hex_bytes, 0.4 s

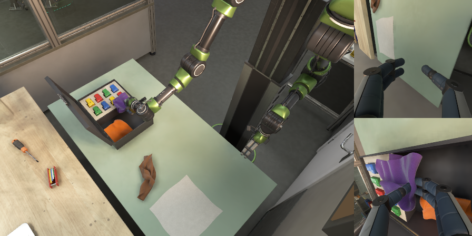R -255 1140 822, -37 84 40, 56 55 -62, 0, tips 0 -8 144, 12 8 146, -12 8 146. L 395 1107 521, -50 74 -44, 55 67 50, 35, tips 0 27 146, 12 -25 147, -12 -26 147. Base. Camera 2084, 2 83 55, 100 -3 0

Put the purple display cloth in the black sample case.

7E98BB7E27CA8117F5FFF800800800800800800800800800800800800800800800B96800800800800800800800800800800800800
